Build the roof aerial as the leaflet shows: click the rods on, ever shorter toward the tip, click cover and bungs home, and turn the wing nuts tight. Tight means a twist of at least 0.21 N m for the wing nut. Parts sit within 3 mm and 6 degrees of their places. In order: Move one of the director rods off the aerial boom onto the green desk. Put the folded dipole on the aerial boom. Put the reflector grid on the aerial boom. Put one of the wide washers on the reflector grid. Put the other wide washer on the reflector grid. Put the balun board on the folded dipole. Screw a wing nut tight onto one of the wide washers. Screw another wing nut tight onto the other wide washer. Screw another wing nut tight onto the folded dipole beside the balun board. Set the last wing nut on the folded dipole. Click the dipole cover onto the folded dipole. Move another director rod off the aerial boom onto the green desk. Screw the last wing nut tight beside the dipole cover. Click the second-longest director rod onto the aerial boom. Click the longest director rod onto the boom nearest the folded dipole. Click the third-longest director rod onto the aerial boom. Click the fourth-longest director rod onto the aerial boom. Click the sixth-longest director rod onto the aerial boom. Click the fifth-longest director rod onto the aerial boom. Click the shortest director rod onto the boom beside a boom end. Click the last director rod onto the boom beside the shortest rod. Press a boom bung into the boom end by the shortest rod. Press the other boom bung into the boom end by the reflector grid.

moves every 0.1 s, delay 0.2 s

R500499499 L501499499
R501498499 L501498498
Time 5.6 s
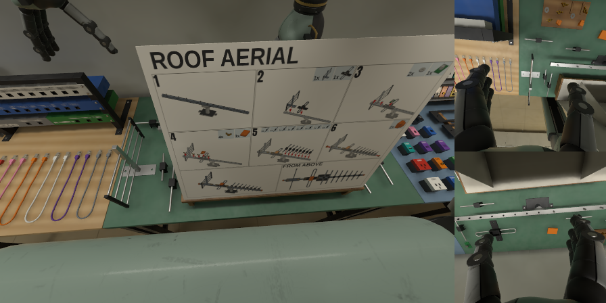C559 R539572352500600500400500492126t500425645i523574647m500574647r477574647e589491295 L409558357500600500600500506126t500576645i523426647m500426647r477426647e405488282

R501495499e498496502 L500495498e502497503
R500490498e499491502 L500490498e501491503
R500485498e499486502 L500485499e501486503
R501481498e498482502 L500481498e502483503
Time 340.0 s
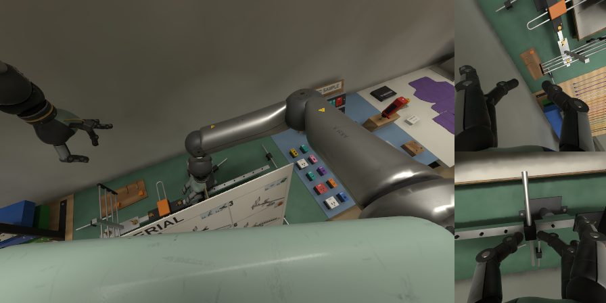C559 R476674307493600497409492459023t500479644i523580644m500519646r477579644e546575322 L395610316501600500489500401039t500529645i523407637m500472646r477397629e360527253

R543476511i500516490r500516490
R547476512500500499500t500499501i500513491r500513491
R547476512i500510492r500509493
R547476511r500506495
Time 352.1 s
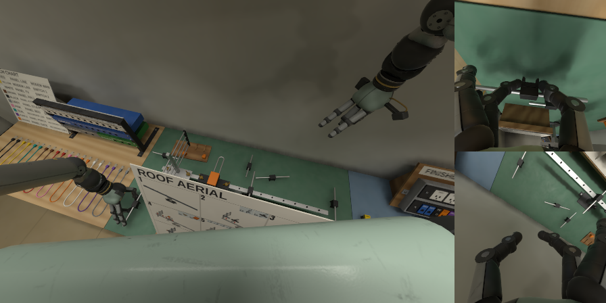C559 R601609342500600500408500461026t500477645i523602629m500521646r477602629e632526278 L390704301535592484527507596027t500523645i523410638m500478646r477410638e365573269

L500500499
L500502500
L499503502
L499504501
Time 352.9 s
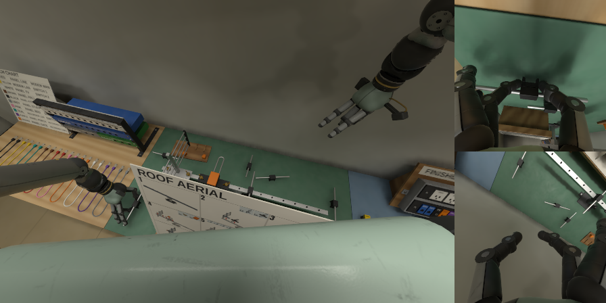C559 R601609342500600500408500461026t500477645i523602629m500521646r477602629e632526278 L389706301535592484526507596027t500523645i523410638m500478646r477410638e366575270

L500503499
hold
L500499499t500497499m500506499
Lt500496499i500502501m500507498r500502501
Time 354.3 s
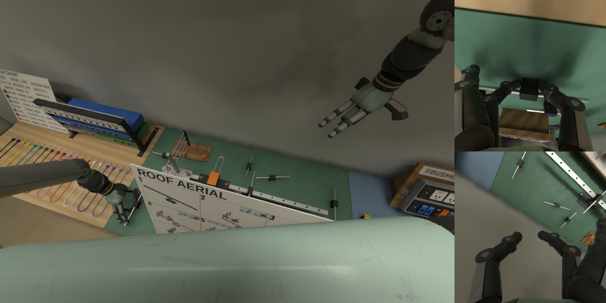C559 R601609342500600500408500461026t500477645i523602629m500521646r477602629e632526278 L389708301535592484526507596027t500523645i523413641m500478647r477414640e367576271

Lt500502500m500498500
L499495499t500504500i500499500m500496500
L497488500i500498500r500499499
L495482501500496501500t500503500i500492496r500493495
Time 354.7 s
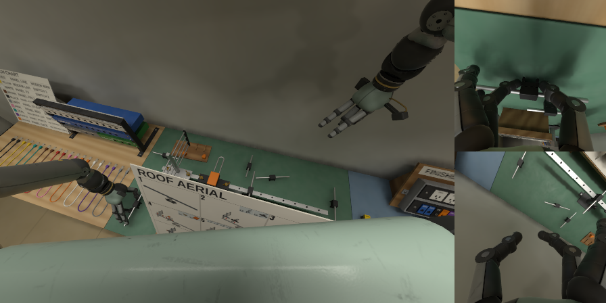C559 R601609342500600500408500461026t500477645i523602629m500521646r477602629e632526278 L389708301535592484526507596030t500524645i523413640m500477646r477413640e367576271

L496480500500489503500t500502500i500490493r500490493
L497483499501480505500t500502500i500491493m500499500r500490493
L499488498501471507500t500499500i500492493m500501500r500490492
L501491497500466508500t500499500i500491492
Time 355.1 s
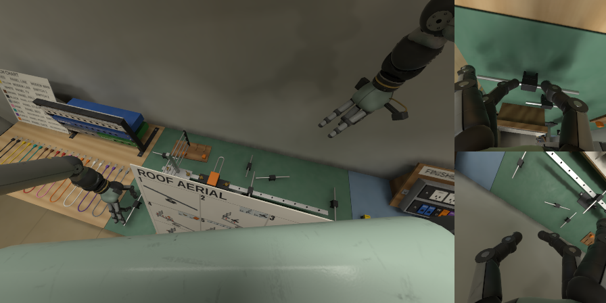C559 R601609342500600500408500461026t500477645i523602629m500521646r477602629e632526278 L387701302534593487519507598037t500528645i523406636m500473647r477408637e363571266

L502491497498464509500t500499500m500501500
L503491498497463509500
L504492498496463508500i500496496
L504493498495463507500
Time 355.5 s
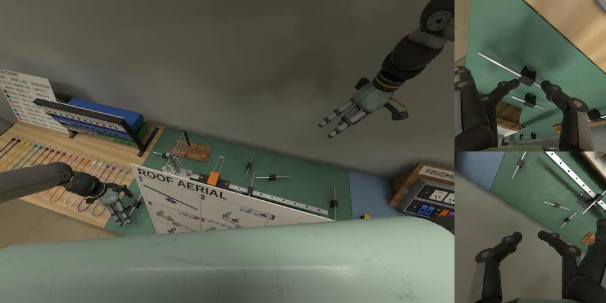C559 R601609343500600500408500461026t500477645i523602629m500521646r477602629e632526278 L387697302525597500471507595036t500528645i523400632m500474647r477398630e358568256

L505493497494463507500e500498502
L506493497494465506500e502499508
L506494498494467505500
L505495497494473503500
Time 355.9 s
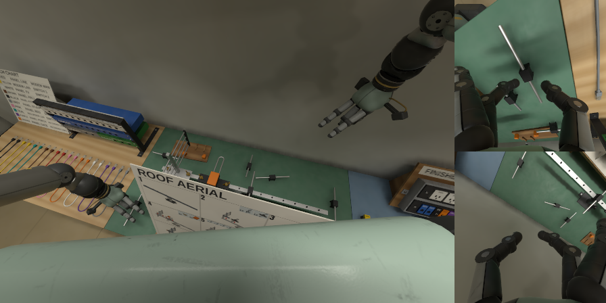C559 R601609343500600500408500461026t500477645i523602629m500521646r477602629e632526278 L388694301512599504424507565036t500528645i523400632m500474647r477398629e357566253

L506496497495479502500
L505501498497487501500
L503508498499495500500
L501508498
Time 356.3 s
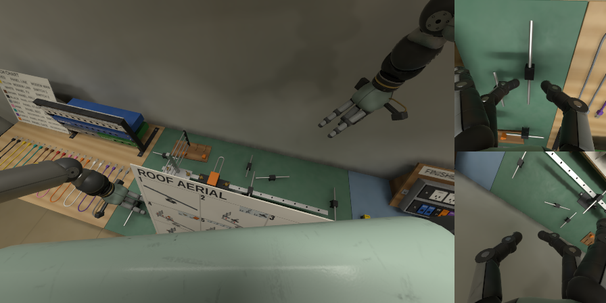C559 R601609343500600500408500461026t500477645i523602629m500521646r477602629e632526278 L390692300507600499404507529036t500528645i523400632m500474647r477398629e358567255

L500503498500500500500
L500500499
hold
hold
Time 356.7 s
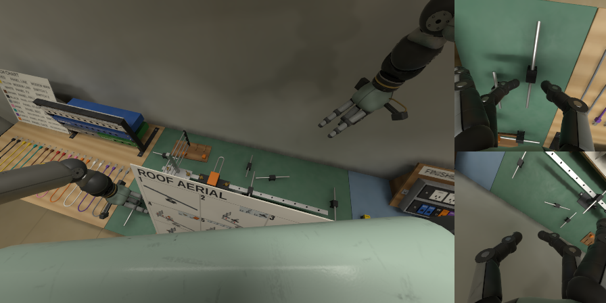C559 R601609343500600500408500461026t500477645i523602629m500521646r477602629e632526278 L391695300507600498403507524036t500528645i523400632m500474647r477398629e359569257

hold
hold
L500499500
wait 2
L500504500
L500510501500501500500t500498500i500497497m500502500
L500514500500503499500t500497499i500497498m500504499r500500501
L500516500501503499500t500490498i500499499m500515496r500502502
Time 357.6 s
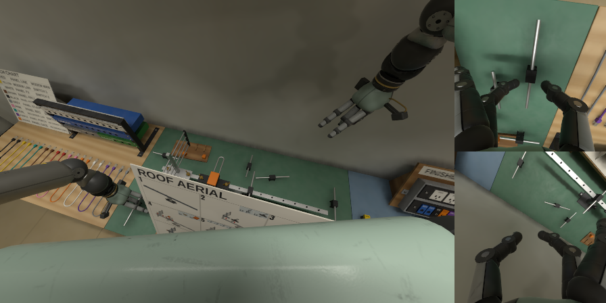C559 R601609343500600500408500461026t500477645i523602629m500521646r477602629e632526278 L391696301507600498403507524036t500528645i523400632m500474647r477398629e359569257

L501515499501502499500t500498500i500497497m500502500r500500501
L501512499t500496501m500502501
L500507498500501500500t500498501m500500502r500499499
L500502499t500496501m500503501
